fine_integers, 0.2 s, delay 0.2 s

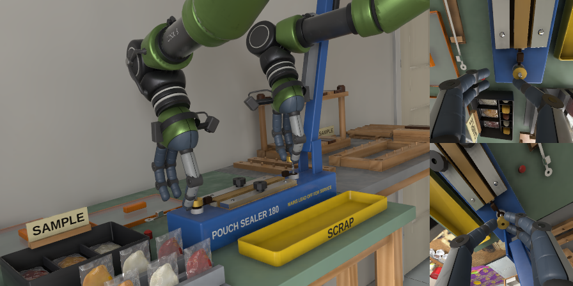R 463 -121 106, 1 -5 -100, 88 -46 3, 11, tips 0 -14 145, 12 13 146, -12 14 147. L 491 146 82, 12 -1 -99, -98 13 -12, 39, tips 0 28 145, 12 -28 147, -12 -28 147. Base. Camera -113 570 292, 75 -64 -17, -66 -75 -9
46289,-12131,10553,26484,15995,-252,1076,0,-1411,14538,1152,1299,14639,-1151,1450,14677,49082,14590,8238,-20087,23024,-1347,3906,0,2823,14502,1151,-2786,14650,-1152,-2800,14678,0,0,0

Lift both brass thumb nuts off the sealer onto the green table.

46138,-12056,10647,26483,15995,-232,0,0,-313,14135,1151,668,14442,-1151,523,14361,47156,11692,8289,-20103,23057,-1396,4059,0,2979,14596,1152,-2745,14643,-1151,-2810,14672,-17,20,-6
